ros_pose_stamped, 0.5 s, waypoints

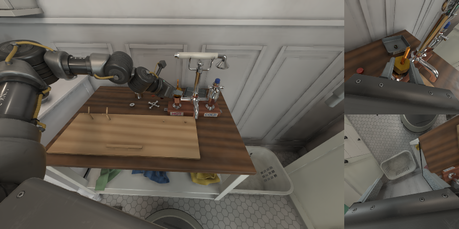R 470 -359 272, 1 0 -100, 0 100 0, 110. L 621 139 130, 68 -50 -54, -60 -80 -1, 36. Base. Head 16 44. Camera 127 24 459, 69 20 -70, 27 -96 0
right_pose: {position: {x: 0.4702, y: -0.3585, z: 0.2723}, orientation: {x: 0.000, y: 1.000, z: 0.001, w: 0.003}}
right_gripper: {position: 0.1100}
left_pose: {position: {x: 0.6215, y: 0.1390, z: 0.1304}, orientation: {x: 0.832, y: -0.279, z: 0.457, w: 0.149}}
left_gripper: {position: 0.0358}
base: {forward: 0.0000, left: 0.0000, turn_left: 0.000}
head: {pan: 0.279, tilt: 0.771}

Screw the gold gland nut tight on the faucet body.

right_pose: {position: {x: 0.4721, y: -0.3600, z: 0.2711}, orientation: {x: 0.000, y: 1.000, z: 0.001, w: 0.002}}
left_pose: {position: {x: 0.6251, y: 0.1400, z: 0.1279}, orientation: {x: 0.608, y: -0.629, z: 0.335, w: 0.350}}
left_gripper: {position: 0.0206}
base: {forward: 0.0002, left: 0.0000, turn_left: -0.002}
